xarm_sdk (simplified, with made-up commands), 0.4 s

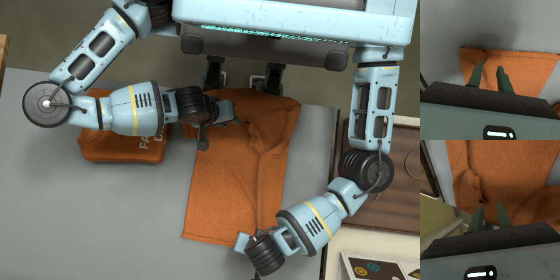R 291 -43 873, -1 49 -87, 25 -85 -47, 28. L 611 55 860, 1 -3 -100, -22 -98 2, 31. Base. Camera 476 -81 2002, -11 -1 -99, -12 99 0
right.set_servo_cartesian([291.2, -43.5, 873.0, -151.6, -6.6, 12.6])
right.set_gripper_position(219)
left.set_servo_cartesian([611.2, 54.9, 859.5, 178.7, -0.8, -12.6])
left.set_gripper_position(240)
base.move(0.0, 0.0, 0.0)

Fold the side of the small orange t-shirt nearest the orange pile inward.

right.set_servo_cartesian([321.0, -76.1, 905.4, -156.0, -3.6, 8.3])
right.set_gripper_position(242)
left.set_servo_cartesian([603.7, 53.8, 889.0, 174.4, -2.8, -22.4])
left.set_gripper_position(263)
base.move(0.1, 0.0, 0.0)
